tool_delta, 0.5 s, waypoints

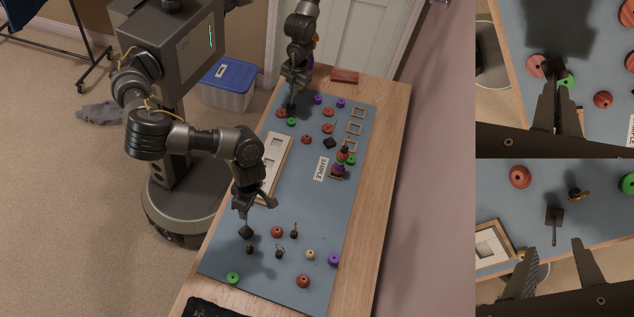R 27 1056 586, 0 100 1, -44 0 -90, 40. L 212 1086 1110, 0 100 0, 76 0 -65, 4. Camera 1236, 0 81 59, 100 0 0

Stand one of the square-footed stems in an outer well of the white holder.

R500500500 L386539483500500524496
